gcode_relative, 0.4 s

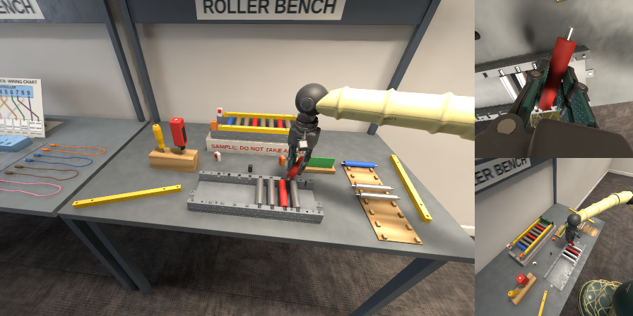R 685 -50 119, -1 -1 -100, -36 -93 2, 24. Base. Camera 134 21 543, 77 20 -61, 25 -97 0

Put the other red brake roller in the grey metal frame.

G91 G1 X-52.5 Y92.3 Z-5.7 A0.3 B-0.2 C20.5 S0.3
